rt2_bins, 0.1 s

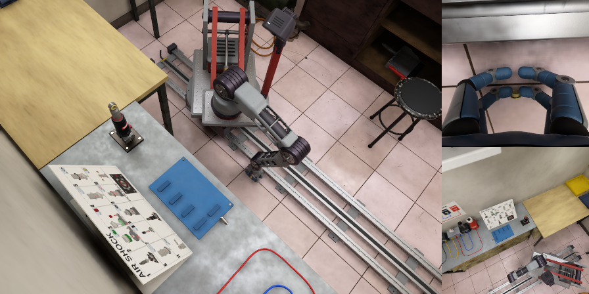R 466 198 -3, 0 1 -100, 71 70 1, 8, tips 18 -12 130, 18 12 130, -18 13 130, -18 -13 130. Base. Camera 1178 -111 1907, -43 5 -90, 0 100 6

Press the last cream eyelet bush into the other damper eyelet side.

0 129 127 129 128 128 128 238 128 128 128 128 128 128 128 128 128 128 128 128 128 128 128
